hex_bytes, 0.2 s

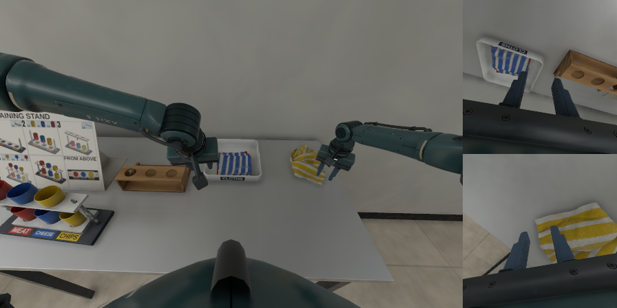R 369 527 446, 0 100 0, -86 0 52, 35. L -86 359 339, 0 91 41, -100 4 -7, 40. Base. Head 0 43. Camera 583, 0 68 73, 100 0 0

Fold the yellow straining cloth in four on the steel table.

801801841800800800AF0800800800800800800A26800800800800800
